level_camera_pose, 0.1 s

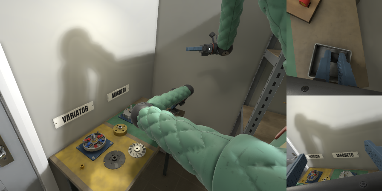R 296 107 904, -99 7 15, 16 14 98, 110. L 270 570 959, -28 88 37, 80 0 60, 14. Base. Camera 624, 2 44 90, 100 -4 0
R574527476401507515516514598110 L568643490472588537580500560014 B500500500

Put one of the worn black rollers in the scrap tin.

L568647490472588537580500560000
